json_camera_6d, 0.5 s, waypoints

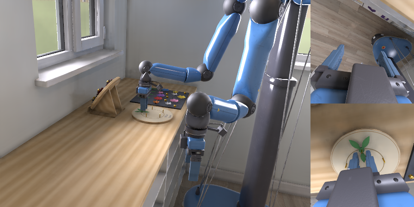R -62 21 1554, -6 94 34, 26 -32 91, 21. L 119 211 925, -6 94 35, 0 -35 94, 94. Base. Camera 603, 6 -94 -35
{"right": {"position": [-0.062, 0.021, 1.554], "rotation": [-0.963, -0.148, 0.224, 0.260, -0.315, 0.913], "gripper": 0.021}, "left": {"position": [0.119, 0.211, 0.925], "rotation": [-0.998, -0.056, -0.020, 0.001, -0.346, 0.938], "gripper": 0.094}, "base": [0.000, 0.000, 0.000]}

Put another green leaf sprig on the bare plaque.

{"right": {"position": [-0.060, -0.051, 1.718], "rotation": [-0.963, -0.147, 0.224, 0.260, -0.316, 0.912], "gripper": 0.024}, "left": {"position": [0.119, 0.211, 0.925], "rotation": [-0.998, -0.057, -0.020, 0.001, -0.346, 0.938], "gripper": 0.094}, "base": [0.000, 0.000, 0.000]}
